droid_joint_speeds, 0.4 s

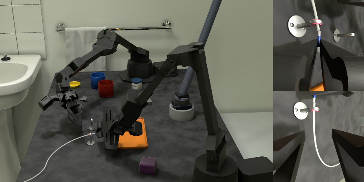R joints 46 57 39 47 63 27, 427 93 68, -20 72 -66, 2 68 73, 32. L joints 40 14 130 124 26 103, 363 126 40, 33 -74 -59, -14 -66 74, 2. Camera 513 1371 760, -21 -89 -41, -97 23 -1

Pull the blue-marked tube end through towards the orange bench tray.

[-0.14, -0.22, 0.00, -0.05, 0.24, 0.09, 0.39, 0.02, -0.18, 0.24, -0.36, 0.02, 0.07, 1.00]
